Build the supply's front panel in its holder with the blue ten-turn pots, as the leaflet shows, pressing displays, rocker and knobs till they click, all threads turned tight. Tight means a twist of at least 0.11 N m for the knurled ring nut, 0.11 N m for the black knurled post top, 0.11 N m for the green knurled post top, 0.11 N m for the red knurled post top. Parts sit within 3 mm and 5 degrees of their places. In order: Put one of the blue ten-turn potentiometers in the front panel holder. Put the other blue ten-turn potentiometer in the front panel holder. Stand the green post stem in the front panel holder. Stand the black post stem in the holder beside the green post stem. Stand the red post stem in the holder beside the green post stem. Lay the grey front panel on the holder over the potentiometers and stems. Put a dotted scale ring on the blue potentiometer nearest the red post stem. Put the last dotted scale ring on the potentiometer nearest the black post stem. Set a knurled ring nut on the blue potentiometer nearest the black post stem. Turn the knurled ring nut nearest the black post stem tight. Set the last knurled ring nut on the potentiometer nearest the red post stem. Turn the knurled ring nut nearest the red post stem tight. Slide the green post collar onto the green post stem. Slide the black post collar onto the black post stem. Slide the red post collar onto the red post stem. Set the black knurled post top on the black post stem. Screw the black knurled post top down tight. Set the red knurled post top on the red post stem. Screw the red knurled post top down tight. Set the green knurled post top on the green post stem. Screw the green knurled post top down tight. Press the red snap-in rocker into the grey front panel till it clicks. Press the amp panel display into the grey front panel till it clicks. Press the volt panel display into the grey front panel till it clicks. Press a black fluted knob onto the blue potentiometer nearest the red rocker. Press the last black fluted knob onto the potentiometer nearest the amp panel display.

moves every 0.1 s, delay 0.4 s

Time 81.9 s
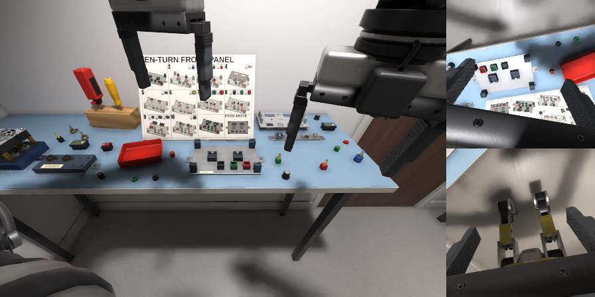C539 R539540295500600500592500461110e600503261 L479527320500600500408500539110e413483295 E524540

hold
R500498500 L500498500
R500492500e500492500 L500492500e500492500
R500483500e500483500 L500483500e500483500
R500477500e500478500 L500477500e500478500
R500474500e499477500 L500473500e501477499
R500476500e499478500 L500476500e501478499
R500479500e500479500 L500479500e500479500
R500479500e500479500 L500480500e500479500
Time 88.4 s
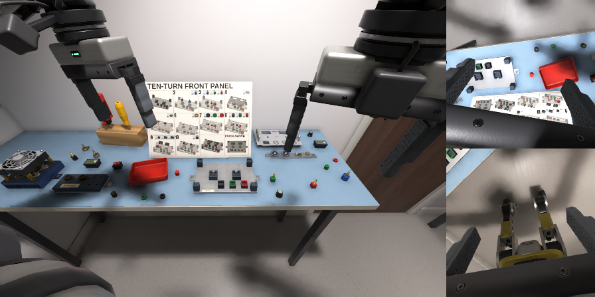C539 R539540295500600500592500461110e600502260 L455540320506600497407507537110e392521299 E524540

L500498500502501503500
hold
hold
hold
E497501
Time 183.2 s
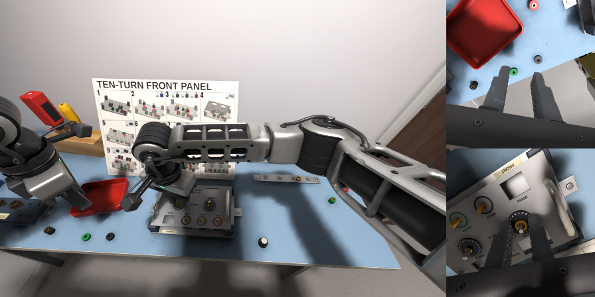C545 R470606304500600500400500499021e543550305 L423588295500600500576500435028e372529244 E500546

R500499500500440500500
R500500500500440500500
R500500500500440500500
R500500500500440500500
R500500500500440500500
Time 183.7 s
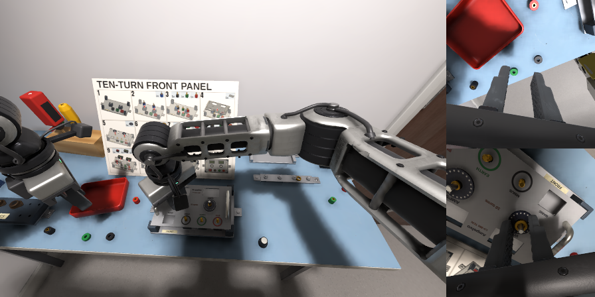C545 R470606304500600500448500415021e542545306 L423588295500600500576500435028e372529244 E500546

R500500500500440500500
R500500500500440500500
R500500500500440500500
R500500500500440500500
R500500500500440500500
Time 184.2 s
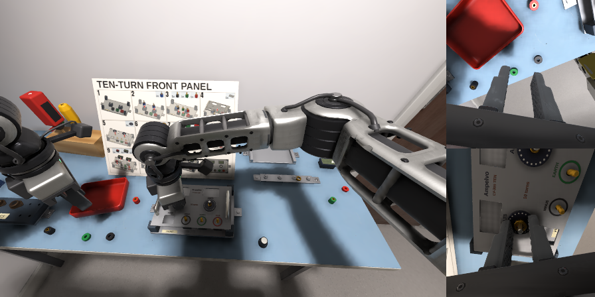C545 R470606304500600500564500423021e542541307 L423588295500600500576500435028e372529244 E500546

R500500500500440500500
R500500500500440500500
R500500500500441500500
R500500500500441500500
R500500500500440499500
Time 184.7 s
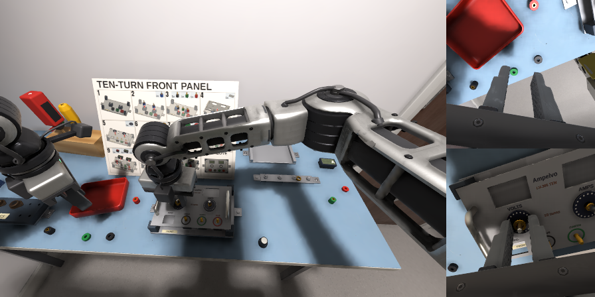C545 R470606304500600500599500513021e542539307 L423588295500600500576500435028e372529244 E500546

R500500500501444499500
R500500500500465500500
R500500500500487500500
hold
hold
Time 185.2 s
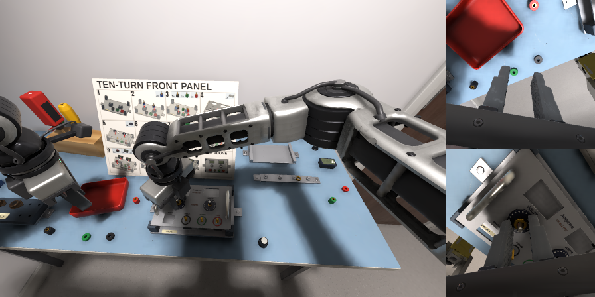C545 R470606304500600500532500595021e541537307 L423588295500600500576500435028e372529244 E500546

R500500500500500500489
hold
hold
hold
R500500500500505500494
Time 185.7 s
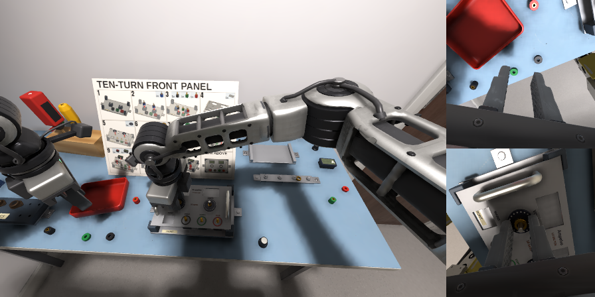C545 R470606304500600500511500599015e541537307 L423588295500600500576500435028e372529244 E500546

R500500500500525500504
R500500500500547500500
R500499500500558500500e503506500
R500499501500560501500
R500500501500560501500
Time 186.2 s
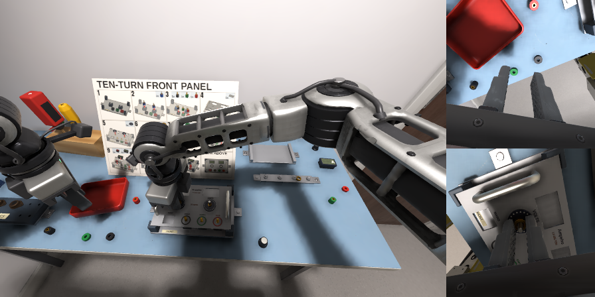C545 R470606304500600500527500596015e541537307 L423588295500600500576500435028e372529244 E500546

R500500500500560500500
R500500500500560500500
R500499500500560500500
R501499500500560500500
R501500500500560500500
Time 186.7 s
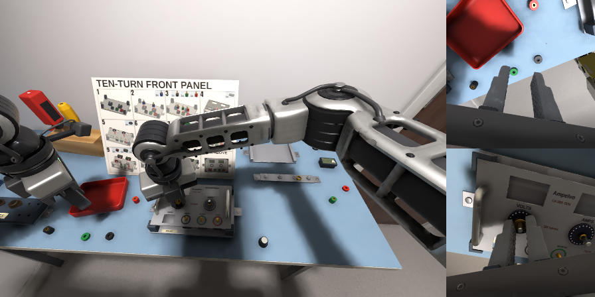C545 R470606304500600500600500508015e542539307 L423587295500600500576500435028e372529244 E500546

R501500500500560500500
R500499500500560500500
R500499500500560500500e500509498
R500500500500560500500
R500500500500560500500
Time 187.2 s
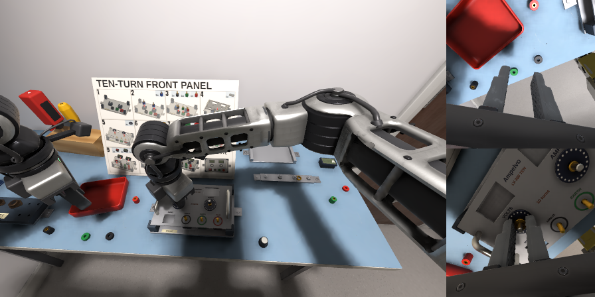C545 R470606304500600500560500420015e542541307 L423587295500600500576500435028e372529244 E500546

R501500500500560500500
R501500500500560500500
R500500500500560500500
R500500499500560500500
R500499499500560500500
